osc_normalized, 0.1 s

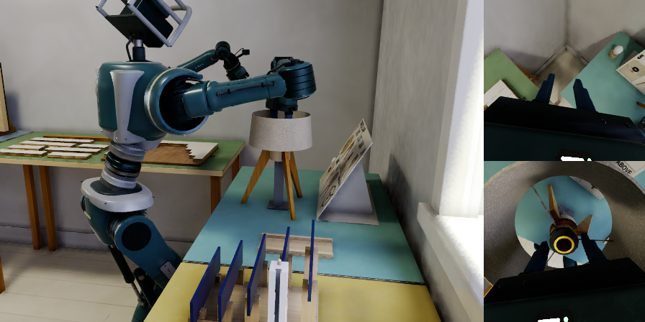R 426 -196 264, 0 0 -100, -5 -100 0, 63. L 622 252 349, 63 -1 -78, -19 -97 -15, 38. Base. Camera -495 -1278 553, 56 79 -27, 82 -58 1

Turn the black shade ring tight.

[0.000, 0.000, 0.000, 0.000, 0.000, 0.328, -0.14, 0.000, 0.000, 0.000, 0.000, 0.000, 0.000, 0.32, 0.000, 0.000, 0.000]
